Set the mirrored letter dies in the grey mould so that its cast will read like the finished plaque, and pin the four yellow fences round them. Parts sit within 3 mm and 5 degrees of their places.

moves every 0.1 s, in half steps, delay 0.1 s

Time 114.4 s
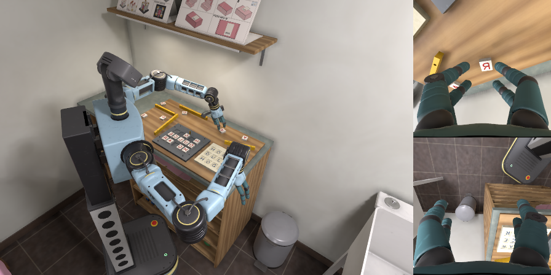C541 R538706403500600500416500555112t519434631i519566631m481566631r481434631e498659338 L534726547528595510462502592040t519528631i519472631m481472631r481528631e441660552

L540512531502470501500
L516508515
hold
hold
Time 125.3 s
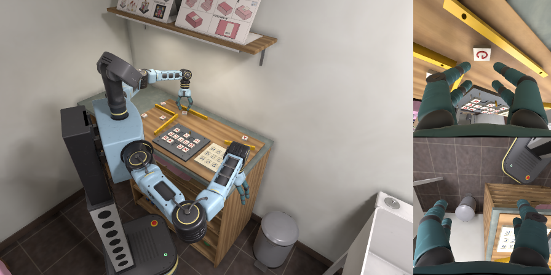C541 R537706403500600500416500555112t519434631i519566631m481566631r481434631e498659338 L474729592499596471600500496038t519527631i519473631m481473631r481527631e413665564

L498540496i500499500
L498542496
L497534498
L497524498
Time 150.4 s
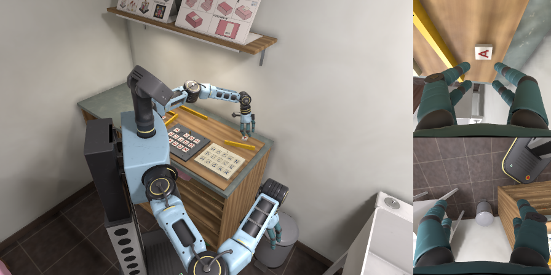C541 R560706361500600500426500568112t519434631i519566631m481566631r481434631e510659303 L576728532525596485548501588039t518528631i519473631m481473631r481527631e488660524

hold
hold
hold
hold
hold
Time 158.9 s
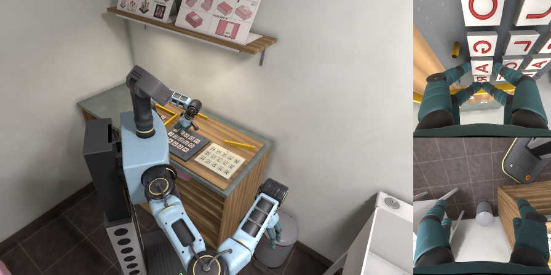C541 R560706361500600500426500568112t519434631i519566631m481566631r481434631e511659303 L473734538461590520440492420033t518525630i519475631m481492626r481508626e421665541

L497500500t500503500i500493500m500486504r500515504
Lt501500500m500489503r500511503
Lt501499501i500495501m500493502r500507502
L497500500498500496500i500496501
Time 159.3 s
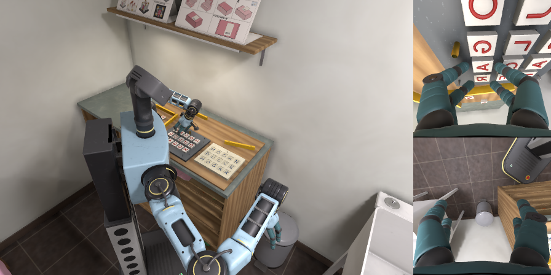C541 R560706361500600500426500568112t519434631i519566631m481566631r481434631e511659303 L473734538461590520440492421041t518528630i519471630m481477630r481523630e421665541

Lm500497501r500503501
hold
L497502500
hold
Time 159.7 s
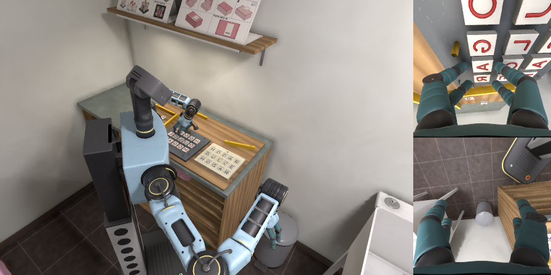C541 R560706361500600500426500568112t519434631i519566631m481566631r481434631e511659303 L472734538463591520440493421041t519527631i519469631m481474631r481527631e420665541

Li500498501
Li500499501
L497494500
L500480500
L513462500498498499500i500501500
L537446498498496496500i500504499
L569442495498494493500i500505499
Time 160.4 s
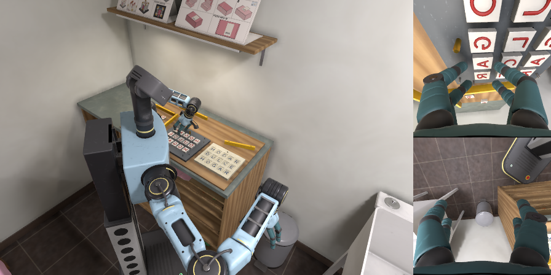C541 R560706361500600500426500568112t519434631i519566631m481566631r481434631e511659303 L473731538463591519440493420042t519527631i519468632m481473631r481527631e419665541

L607450492496490489500
L634462487493486487500i500502500
L647474482492484484500
L647484480493484482500e625476498
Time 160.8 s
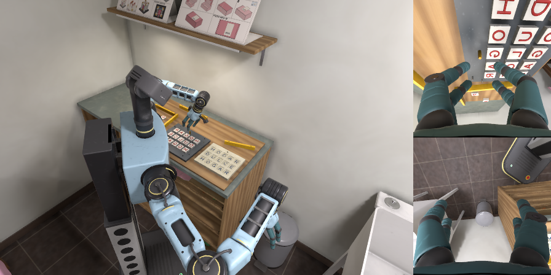C541 R560706361500600500426500568112t519434631i519566631m481566631r481434631e511659303 L489722537467593515444493417038t519527631i519473631m481473631r481527631e433662543

L645490476493484482500
L641494475495484481500
L636498471495484481500
L633502469495484481500
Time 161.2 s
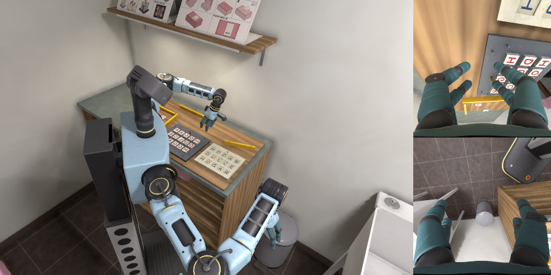C541 R560706361500600500426500568112t519434631i519566631m481566631r481434631e511659303 L515720533475596508452494412038t519527631i519473631m481473631r481527631e454659542

L628506465497484480500
L622512463497484480500
L619514460499484479500
L613518458497484480500
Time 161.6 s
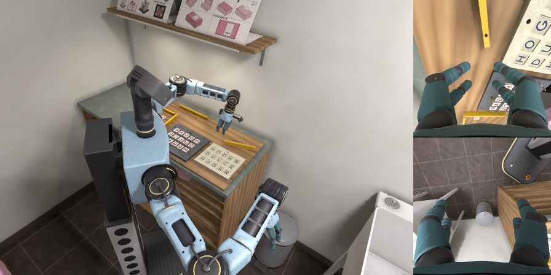C541 R560706361500600500426500568112t519434631i519566631m481566631r481434631e510659303 L538721527484599503460496408038t519527631i519473631m481473631r481527631e471659536

L608520455499484479500
L596522458497484480500
L579522463499486482500
L555520472500490487500
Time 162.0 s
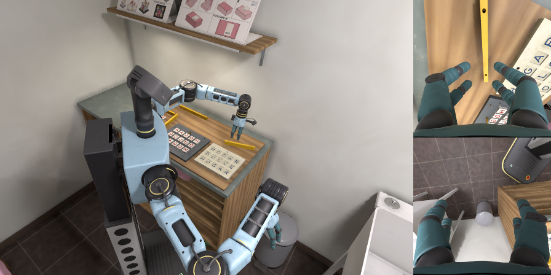C541 R560706361500600500426500568112t519434631i519566631m481566631r481434631e510659303 L559725519495600500470498405038t519527631i519473631m481473631r481527631e487662526

L531516483
L513512493501498496500
hold
hold
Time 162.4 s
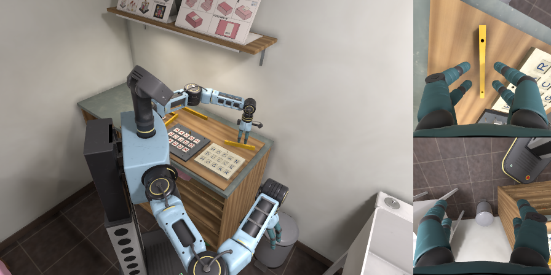C541 R560706361500600500426500568112t519434631i519566631m481566631r481434631e510659303 L565727515499600500474499404038t519527631i519473631m481473631r481527631e490663523

hold
hold
hold
L496500502
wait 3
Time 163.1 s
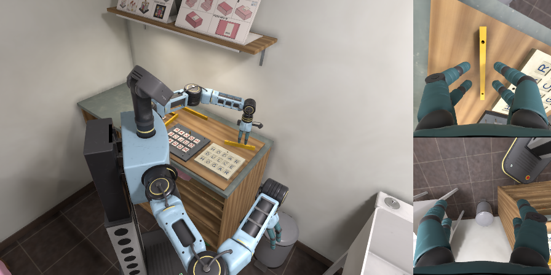C541 R560706361500600500426500568112t519434631i519566631m481566631r481434631e510659303 L566728516500600500474500404038t519527631i519473631m481473631r481527631e490663523

L496514499t500494500i500505500m500505500r500495500
L496528499
L496540499t500494500i500505500m500505500
L496542499t500499500i500502500m500502500r500498500
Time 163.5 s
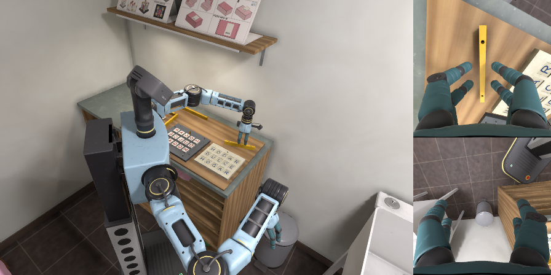C541 R560706361500600500426500568112t519434631i519566631m481566631r481434631e510659303 L565731515500600500474500404029t519522631i519476631m481477631r481523631e490664523

L497534500t500494498i500508498m500508498r500493498
L497524500501500498500t500499500i500503500m500502500r500497500
Lt500495498i500507498m500506498r500494498
Lt500502501i500499501m500499501r500501501
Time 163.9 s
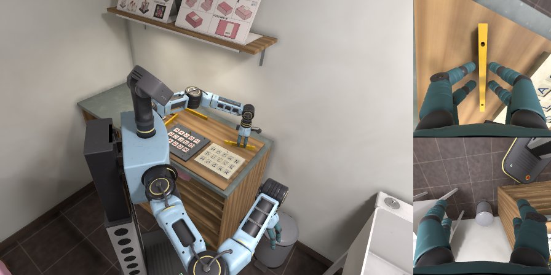C541 R560706361500600500426500568112t519434631i519566631m481566631r481434631e510659303 L565737515500600500474500404021t519518631i519481630m481482630r481519630e490667522

L497500500r500501501
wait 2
Lt500495500i500505500m500505500r500496500
Lr500495500
Lt500494500m500505500r500495500
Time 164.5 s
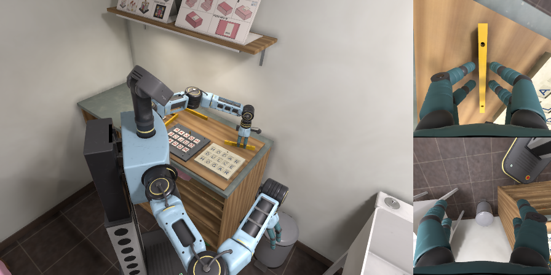C541 R560706361500600500426500568112t519434631i519566631m481566631r481434631e510659303 L565737515500600500474500404019t519518631i519482631m481483631r481518631e490667522

Lt500494500i500505500m500505500r500495500
Li500505500m500505500r500495500
Lt500497499i500503499m500503499r500497499
Lt500491496i500514494m500513494r500487495
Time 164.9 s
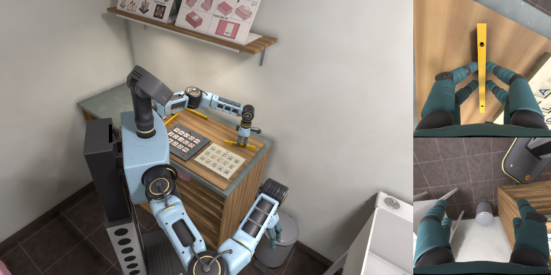C541 R560706361500600500426500568112t519434631i519566631m481566631r481434631e510659303 L565737515500600500474500404009t519512632i519487632m481487631r481513631e490667522

Lt500486492i500522488m500521489r500479489
L497496500i500521489
L496482499t500488494r500481490
L491466498498496499500t500486493i500523488m500522488r500478488
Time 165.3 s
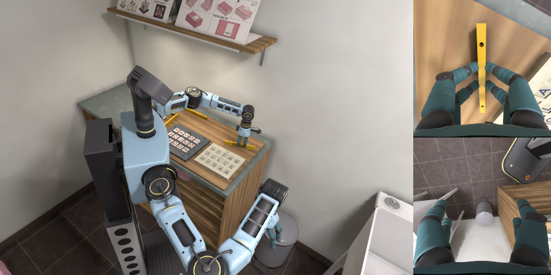C541 R560706361500600500426500568112t519434631i519566631m481566631r481434631e510659303 L565737515500600500474500404006t519511630i519488630m481489630r481511630e490667522

L472448496500486500500t500483492i500527485m500526485r500475486e480468523
L448436492500474500500t500482491i500528484m500527484r500474485
L413438488500458500500
L381450484500442500500
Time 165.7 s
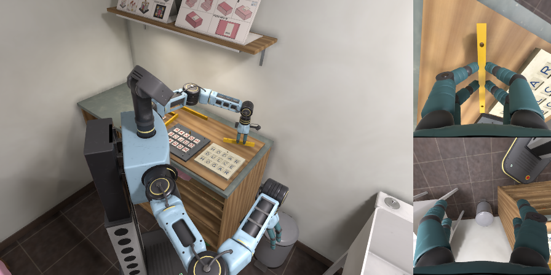C541 R560706361500600500426500568112t519434631i519566631m481566631r481434631e510659303 L562730515500600500480501402006t519510630i519489630m481489630r481511630e486663526

L359468480502430501500
L349484480500424503500
L347496478500422503500
L349506480500420503500
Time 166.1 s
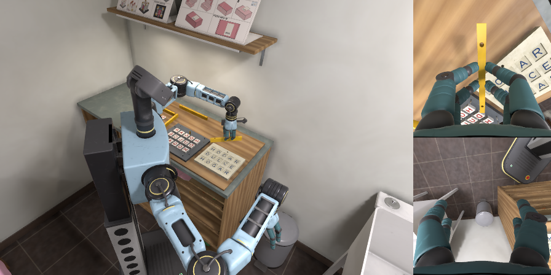C541 R560706361500600500426500568112t519434631i519566631m481566631r481434631e510659303 L540723512501600502518501402006t519510630i519489630m481489630r481511630e468659538

L352512479499420504500
L357518478499422504500
L375522482499432504500
L398524485499446504500
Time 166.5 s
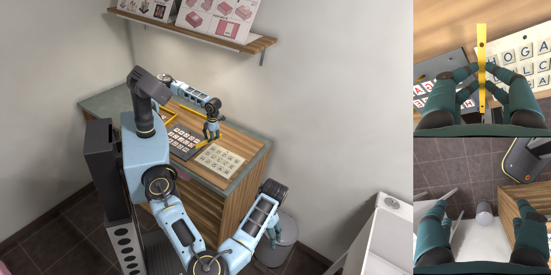C541 R560706361500600500426500568112t519434631i519566631m481566631r481434631e511659303 L512725508500600502565502424006t519510630i519489630m481489630r481511630e443662544

L433522491500464503500
L461520495500480503500
hold
hold
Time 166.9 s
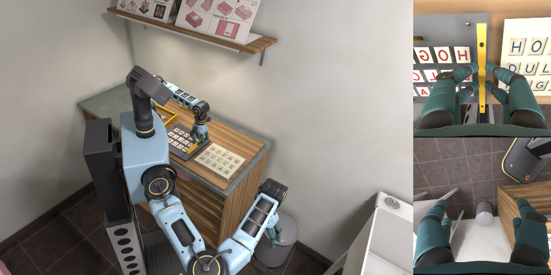C541 R560706361500600500426500568112t519434631i519566631m481566631r481434631e511659303 L502728507499600502579502438006t519510630i519489630m481489630r481511630e437663544

Lt499483492
L497500500499500502500
hold
hold
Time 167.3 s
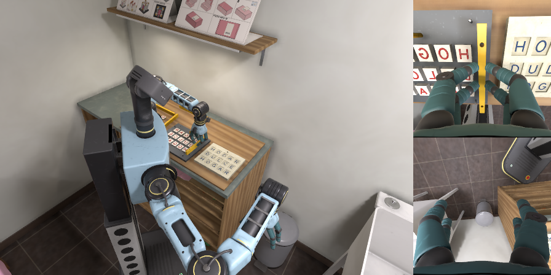C541 R560706361500600500426500568112t519434631i519566631m481566631r481434631e511659303 L501729507498600502579503439006t518511630i519489630m481489630r481511630e437663544

L498504499
L497508498
L497512498
L498514499
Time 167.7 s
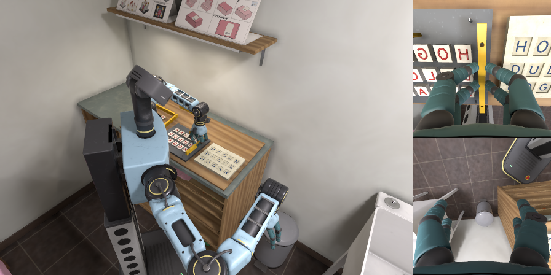C541 R560706361500600500426500568112t519434631i519566631m481566631r481434631e511659303 L501730507497600501579503439006t518511630i519489630m481489630r481511630e437663544

L497514500
L497516500
L497514500
L498510499
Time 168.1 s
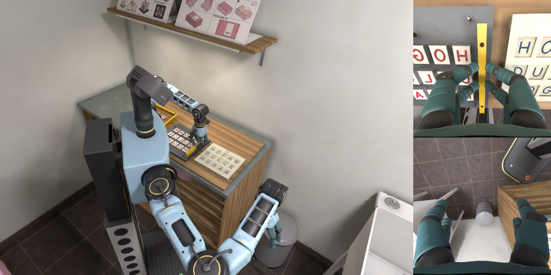C541 R560706361500600500426500568112t519434631i519566631m481566631r481434631e511659303 L501733507497600502579503439006t518511630i519489630m481489630r481511630e437664544

L498506499
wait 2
Lt500487495i500521489m500520490r500480490
Lt500496498i500508497m500507497r500493497
Lt500501500i500499500m500499500r500501500
Lt500503500i500497500m500497500r500503500
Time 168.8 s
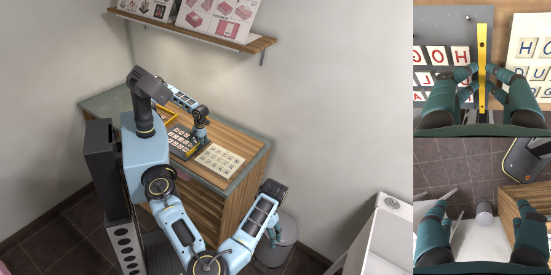C541 R560706361500600500426500568112t519434631i519566631m481566631r481434631e511659303 L501734507497600501579503439006t519511630i519488630m481489630r481511630e437664544

Lt500504500i500496500m500497500r500504500
hold
hold
Lt500501500m500498500
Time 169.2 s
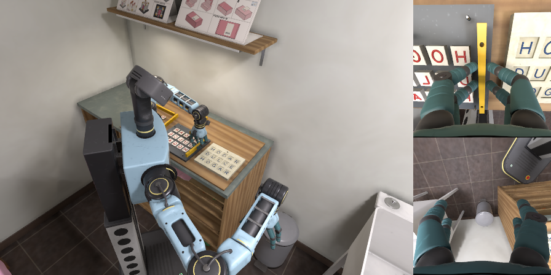C541 R560706361500600500426500568112t519434631i519566631m481566631r481434631e511659303 L501734507497600501579503439015t519515630i519484631m481485630r481515630e437664544

Lt500502500i500499500m500498500r500502500
Lt500502501r500502501
Li500499501m500498501
hold
Li500499500
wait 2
L498486499
L498470499
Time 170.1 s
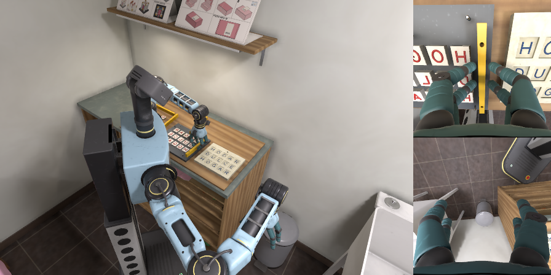C541 R560706361500600500426500568112t519434631i519566631m481566631r481434631e511659303 L501734507497600501579503439019t519518631i519482631m481482631r481518631e437664544

L500450500
L497438500
L497440500
L497452500
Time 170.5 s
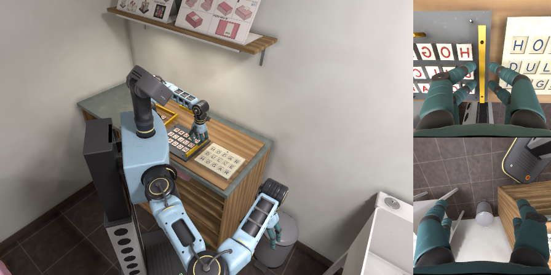C541 R560706361500600500426500568112t519434631i519566631m481566631r481434631e511659303 L501726507498600502579503439019t519518631i519482631m481482631r481518631e436663544

L500470500
hold
hold
hold
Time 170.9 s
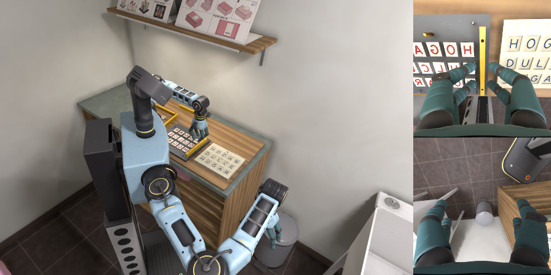C541 R560706361500600500426500568112t519434631i519566631m481566631r481434631e511659303 L501721507497600502579503439019t519518631i519482631m481482631r481518631e436662544

B500501500
B497506502
B491516507
B484527512
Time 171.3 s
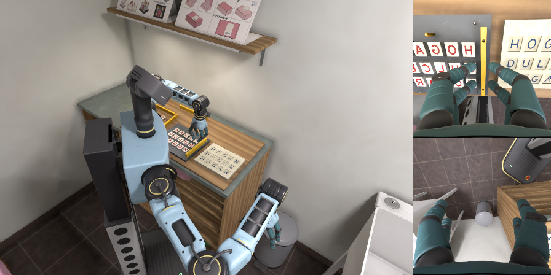C541 R560707362499600500426499567112t519434631i519566631m481566631r481434631e510659304 L500720507497600502580503439019t519518631i519482631m481482631r481518631e435662544

L488500509 B478538516
B473546519
B469552522
B467555523
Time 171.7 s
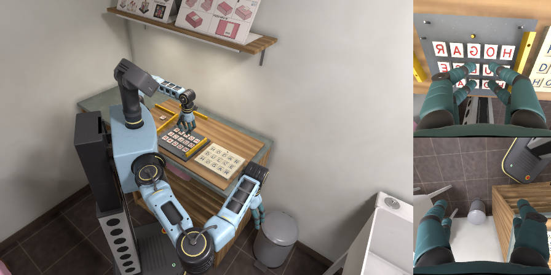C541 R547706382500600500423500563112t519434631i519566631m481566631r481434631e502659319 L479721524497600501583503444019t519518631i519482631m481482631r481518631e415662555

B468555523
B469552522
B472548521
B476541518
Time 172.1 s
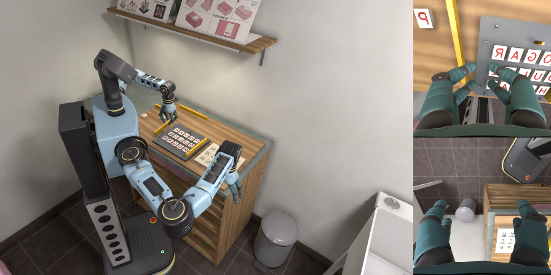C541 R526706410500600500418500557112t519434631i519566631m481566631r481434631e485659346 L448721547497600501587503450019t519518631i519482631m481482631r481518631e379662574

B481532514
B487522509
B494510504
hold
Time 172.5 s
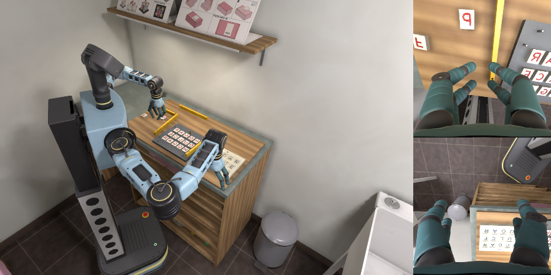C541 R517706420500600500416500555112t519434631i519566631m481566631r481434631e479659355 L436721555498600501588503453019t519518631i519482631m481482631r481518631e367662580

hold
hold
hold
hold
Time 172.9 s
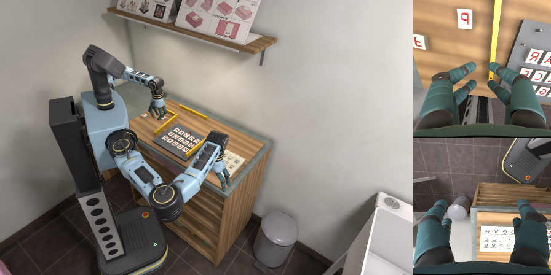C541 R519706419499600500416499555112t519434631i519566631m481566631r481434631e479659355 L437721553497600501588503452019t519518631i519482631m481482631r481518631e367662580

hold
hold
hold
L499498504500496500500t500502500i500498500m500498500r500502500
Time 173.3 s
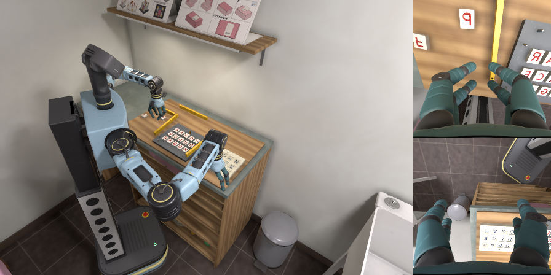C541 R518706420500600500416500555112t519434631i519566631m481566631r481434631e478659355 L436721554497600501588503453019t519518631i519482631m481482631r481518631e366662580

L497496513500486500500
L498494536500466500500
L499496560501446498500
L502502590500422497500
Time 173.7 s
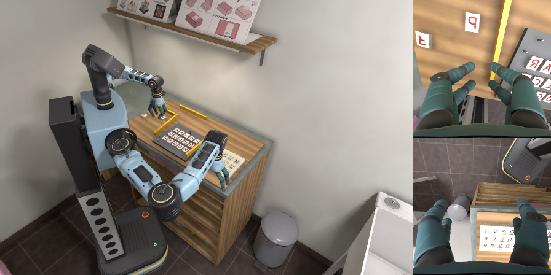C541 R518706419500600500416500555112t519434631i519566631m481566631r481434631e478659355 L436720558497600500593503463023t519519631i519481631m481480631r481520631e365662580

L501506610500404497500
L502510625501394498500
L500514631503390500500
L500518634504390498500
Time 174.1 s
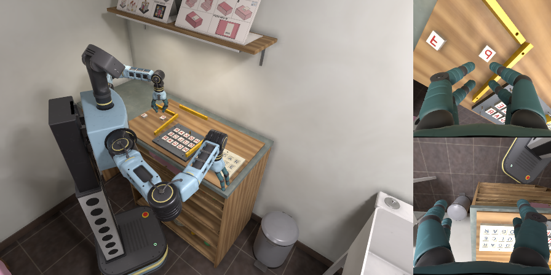C541 R518706420500600500416500555112t519434631i519566631m481566631r481434631e478659355 L437722580498600498596502527023t519520631i519480631m481480631r481520631e362662579

L499522628504394498500
L498522610504410498500
L497522586504430498500
L498518554503456500500
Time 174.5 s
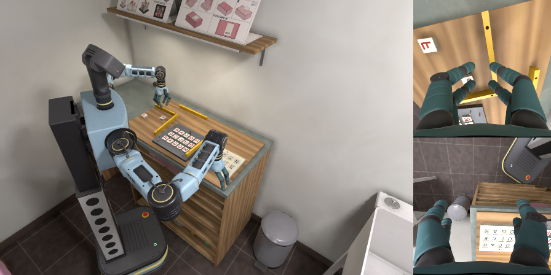C541 R518706420500600500416500555112t519434631i519566631m481566631r481434631e478659355 L437725598499600499570501571023t519520631i519480631m481480631r481520631e363663579

L498514529503476500500
hold
L499502502
hold
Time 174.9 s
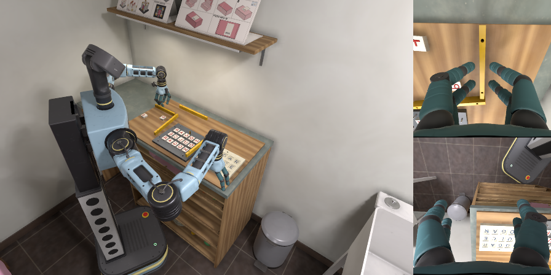C541 R518706420500600500416500555112t519434631i519566631m481566631r481434631e478659355 L437727603500600499559501581023t519520631i519480631m481480631r481520631e365663580

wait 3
L500498497
L501498496
hold
hold
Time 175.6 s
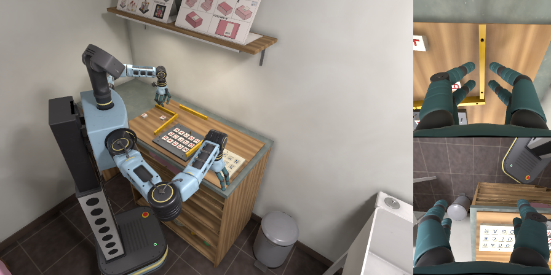C541 R518706420500600500416500555112t519434631i519566631m481566631r481434631e478659355 L438727603500600500559500581023t519520631i519480631m481480631r481520631e365663580

hold
L497514500
L493530502
L493544502
L494546501
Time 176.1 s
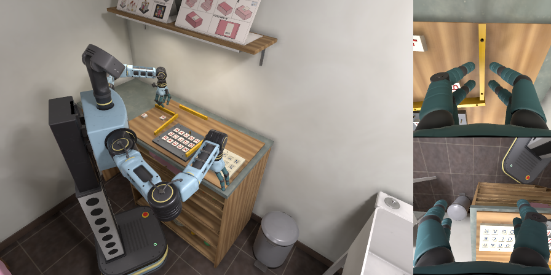C541 R518706420500600500416500555112t519434631i519566631m481566631r481434631e478659355 L437730603500600500559500581023t519520631i519480631m481480631r481520631e365664580

L497536500
L498524499501498498500
L498512499
hold
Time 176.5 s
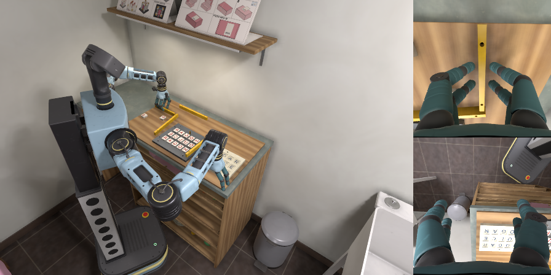C541 R518706420500600500416500555112t519434631i519566631m481566631r481434631e478659355 L437736604500600500559500581023t519520631i519480631m481480631r481520631e366665580

hold
hold
Lt500495500i500505500m500506500r500494500
hold
Lt500495500m500506500
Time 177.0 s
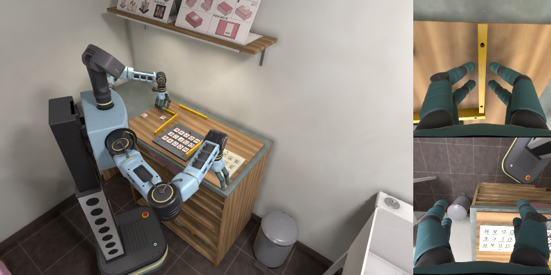C541 R518706420500600500416500555112t519434631i519566631m481566631r481434631e478659355 L437737604500600500558500581022t519519631i519481631m481481631r481519631e366665580

Lt500494500i500505500m500506500r500494500
Li500505500
hold
Lt500494497i500509496m500511495r500489495
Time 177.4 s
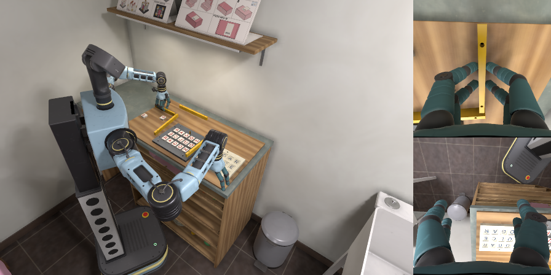C541 R518706420500600500416500555112t519434631i519566631m481566631r481434631e478659355 L437737604500600500558500581010t519512632i519486631m481487632r481513632e366665580

Lt500488494i500518491m500520490r500480490
L498496499i500518491
L498480499t500490495i500516492m500518491r500483491
L498458499i500516492m500518491r500483491
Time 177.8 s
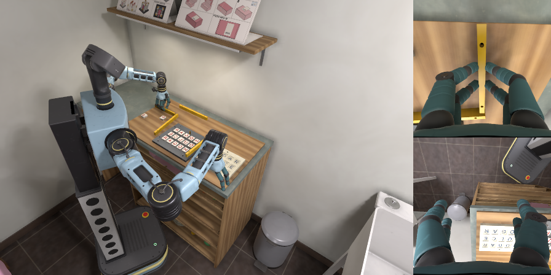C541 R518706420500600500416500555112t519434631i519566631m481566631r481434631e478659355 L437737604500600500558500581007t519511631i519488631m481489631r481511631e366665580

L499434494500502500500t500490495i500517492m500519490r500482491
L501420488500508500500t500488495i500519491m500521489r500480490
L508420466499522502500t500486493i500521489m500523487r500477488
L515430441499540502500i500522488m500524487r500476487
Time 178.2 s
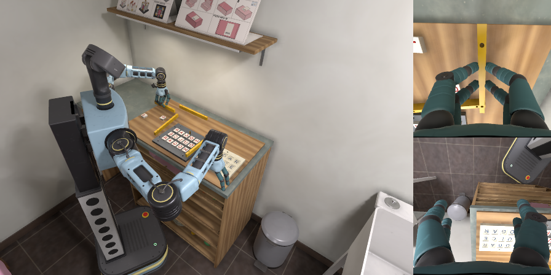C541 R518706420500600500416500555112t519434631i519566631m481566631r481434631e478659355 L437728603501600500560499580007t519511630i519488630m481489631r481511631e364663580

L526448407499564502500
Re500500503 L534464380499584502500t500485493i500523487m500525486r500476486e521488506
L538480363499598502500r500475486
L537494357498602503500i500524487m500526485
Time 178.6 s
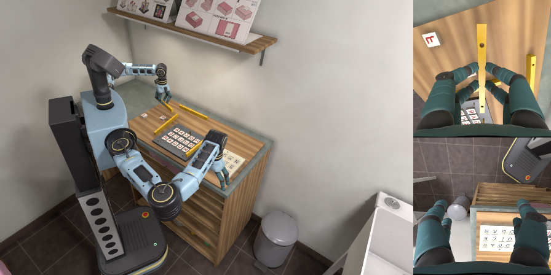C541 R518706420500600500416500555112t519434631i519566631m481566631r481434631e478659355 L441718590500600500582500557006t519511630i519489630m481489631r481511631e365662580

L536508356498604503500
L536518358498604503500
Re500500503 L535528363499604502500e581498507
L535536370499600502500e589500503
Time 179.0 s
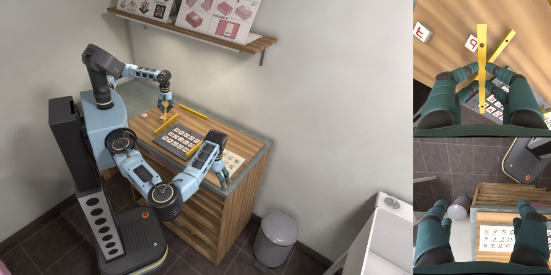C541 R518706419500600500416500555112t519434631i519566631m481566631r481434631e478659355 L448718565498600501600502499006t519511630i519489630m481489631r481511631e374661581

L531542388497588500500e584504499
L524544410497570500500e574508496
L515540441497546500500
L507534468498526499500
